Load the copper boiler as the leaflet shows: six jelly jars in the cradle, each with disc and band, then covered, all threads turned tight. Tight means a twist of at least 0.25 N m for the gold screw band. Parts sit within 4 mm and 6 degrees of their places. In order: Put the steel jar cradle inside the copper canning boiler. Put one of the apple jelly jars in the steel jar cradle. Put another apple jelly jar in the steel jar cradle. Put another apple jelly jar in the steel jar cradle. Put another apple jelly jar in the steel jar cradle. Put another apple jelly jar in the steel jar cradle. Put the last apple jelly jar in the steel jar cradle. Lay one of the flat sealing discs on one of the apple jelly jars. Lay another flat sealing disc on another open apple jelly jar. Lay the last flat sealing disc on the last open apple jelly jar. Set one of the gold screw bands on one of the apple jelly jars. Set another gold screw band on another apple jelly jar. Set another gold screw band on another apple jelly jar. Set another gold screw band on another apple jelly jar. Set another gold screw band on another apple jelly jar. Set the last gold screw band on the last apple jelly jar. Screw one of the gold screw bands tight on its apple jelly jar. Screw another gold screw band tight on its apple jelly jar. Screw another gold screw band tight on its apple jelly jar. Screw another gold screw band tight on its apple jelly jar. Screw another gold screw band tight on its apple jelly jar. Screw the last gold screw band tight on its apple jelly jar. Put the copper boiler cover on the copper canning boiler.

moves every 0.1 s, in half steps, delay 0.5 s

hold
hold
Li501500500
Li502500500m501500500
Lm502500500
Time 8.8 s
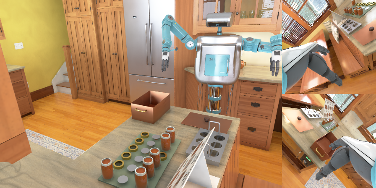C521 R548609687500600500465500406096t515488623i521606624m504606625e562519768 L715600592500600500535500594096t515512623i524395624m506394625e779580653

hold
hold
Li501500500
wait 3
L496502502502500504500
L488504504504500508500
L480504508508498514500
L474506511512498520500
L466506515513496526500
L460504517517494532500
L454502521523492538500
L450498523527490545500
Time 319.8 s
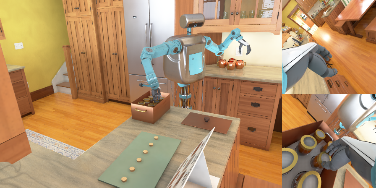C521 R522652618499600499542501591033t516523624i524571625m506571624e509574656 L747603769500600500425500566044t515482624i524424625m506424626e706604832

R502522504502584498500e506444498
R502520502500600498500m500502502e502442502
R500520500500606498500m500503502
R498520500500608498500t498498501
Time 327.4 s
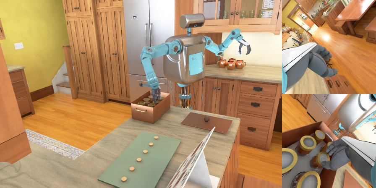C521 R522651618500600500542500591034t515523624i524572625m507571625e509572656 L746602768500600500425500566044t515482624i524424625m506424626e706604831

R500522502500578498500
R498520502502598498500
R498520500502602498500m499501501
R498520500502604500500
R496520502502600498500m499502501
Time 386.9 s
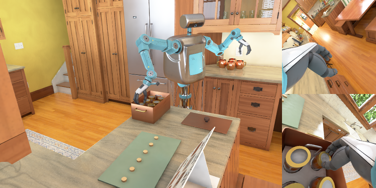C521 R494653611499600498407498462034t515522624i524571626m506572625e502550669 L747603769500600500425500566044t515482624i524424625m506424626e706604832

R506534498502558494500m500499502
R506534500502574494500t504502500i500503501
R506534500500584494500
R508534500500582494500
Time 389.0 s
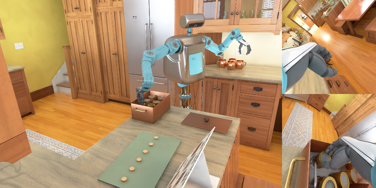C521 R494653611500600501460499592034t516523624i523572625m507572626e512579654 L746602769500600500425500566044t515482624i524424625m506424626e706604832

hold
R500500500
hold
hold
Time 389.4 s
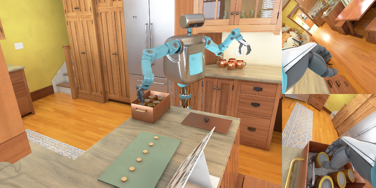C521 R495648611500600500460500592033t516523624i523572625m506571626e511577655 L746602768500600500425500566044t515482624i524424625m506424626e706604832

R498504502500488500500
R496510506500470500500
R498508506500442500500
R498504502500414500500
R500500500500398500500
R500500502500396500500
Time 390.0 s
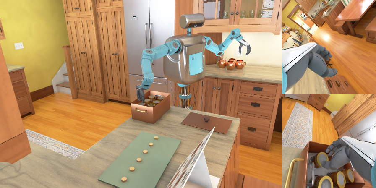C521 R495648611500600500460500592034t516523624i523572625m506571626e510577655 L746602768500600500425500566044t515482624i524424625m506424626e706604832

R500500502500396500500
R500500500500396500500e483436540
R502498500500396498500
R502498500500396498500
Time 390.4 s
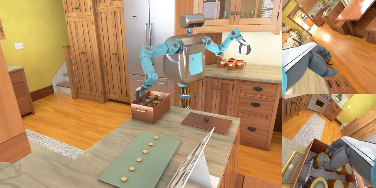C521 R494650612500600500422500562034t516523624i524572625m506571626e505566660 L746602768500600500425500566044t515482624i524424625m506424626e706604832

R500500500498396500500
R500500498498396498500
R500500498500396498500
R500498498500396498500
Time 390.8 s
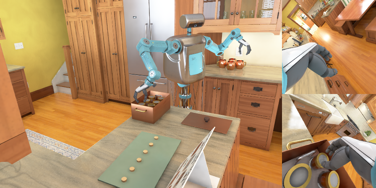C521 R494650612499600500400499490034t516523624i524572625m506571626e502553668 L746602768500600500425500566044t515482624i524424625m506424626e706604832

R498500500498398498500
R498500500498398500500
R498500498500396500500
R498500498500398500500
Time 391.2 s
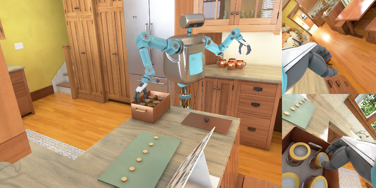C521 R494650612500600500435500424034t516523624i524572625m506571626e501544675 L746602768500600500425500566044t515482624i524424625m506424626e706604832

R498500500500430498500
R500500500500470498500
hold
hold
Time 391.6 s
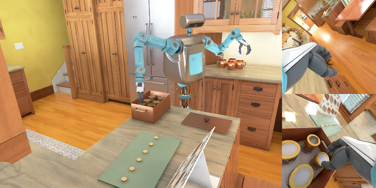C521 R495650612500600500495500400034t516523624i524572625m506571626e497547682 L746602768500600500425500566044t515482624i524424625m506424626e706604832

R500500498
R500508498
R500528498
R500538500500518500500
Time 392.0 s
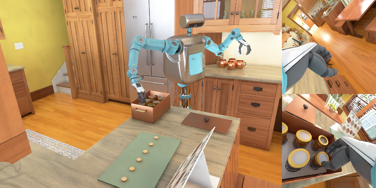C521 R494650612500600500545500411034t516523624i524572625m506571626e494554684 L746602768500600500425500566044t515482624i524424625m506424626e706604832

R498526498500558500500
R500518502502592500500
R500518502502608500500
R500518502500612500500
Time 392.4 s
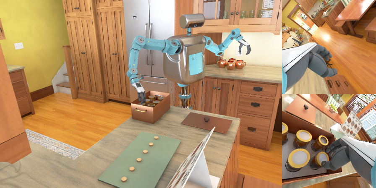C521 R494650612500600500545500411034t516523624i524572625m506571626e494554683 L746602768500600500425500566044t515482624i524424625m506424626e706604832

R500518502500612500500t503501501
R502518504502612498500t504501501m501500501
R502520504502612498500t505501501m501500500
R502520502500612498500t505501500
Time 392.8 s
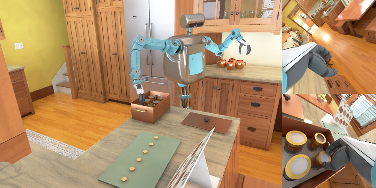C521 R494653611500600499510499400035t513522624i524571625m506572625e495552682 L747603769500600500425500566044t515482624i524424625m506424626e706604832

R504518504502612498500m500500501
R504520504504602498500i500501501
R506524500504576498500t503503500
R506530498502552496500
